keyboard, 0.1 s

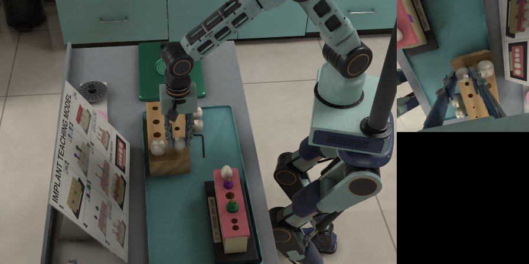R -56 1200 1165, -1 100 0, -100 -1 -10, 34. Camera 1318, 0 71 71, 100 0 0

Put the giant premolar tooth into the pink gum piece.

> r23 x9
